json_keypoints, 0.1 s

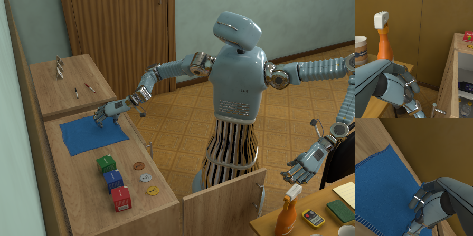R 349 -587 825, -22 -27 -94, 60 -79 9, 59, tips 16 51 128, 25 127 127, 6 127 127, -11 128 122, -27 131 106. L 437 286 852, -26 -60 -76, -96 24 14, 45, tips 16 -59 127, 25 -120 128, 6 -120 127, -11 -121 122, -27 -123 106. Camera 1498 186 1787, -77 -27 -57, -33 95 -1
{"right": {"points": [375.7, -554.4, 937.6, 324.8, -555.6, 821.9, 372.6, -618.5, 828.7], "thumb": [16.1, 51.0, 128.1], "index": [24.8, 126.9, 127.4], "middle": [6.4, 126.9, 127.2], "ring": [-11.2, 128.1, 122.4], "little": [-27.3, 130.9, 106.1]}, "left": {"points": [468.0, 358.3, 943.4, 406.0, 294.2, 856.9, 468.3, 278.8, 847.9], "thumb": [16.1, -58.6, 127.4], "index": [24.6, -119.9, 127.6], "middle": [6.5, -120.1, 127.2], "ring": [-11.4, -120.6, 122.2], "little": [-27.1, -123.2, 106.1]}}

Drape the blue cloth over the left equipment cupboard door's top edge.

{"right": {"points": [375.8, -554.3, 934.7, 325.0, -555.3, 818.9, 372.9, -618.3, 825.7], "thumb": [16.1, 51.1, 128.1], "index": [24.7, 126.3, 127.3], "middle": [6.4, 126.8, 127.2], "ring": [-11.3, 128.5, 122.4], "little": [-27.2, 131.4, 106.4]}, "left": {"points": [447.9, 367.4, 969.5, 385.0, 303.0, 883.7, 447.3, 287.1, 874.6], "thumb": [16.1, -58.1, 127.2], "index": [24.5, -119.8, 127.6], "middle": [6.8, -120.1, 127.1], "ring": [-11.4, -120.7, 121.9], "little": [-27.8, -123.7, 105.8]}}
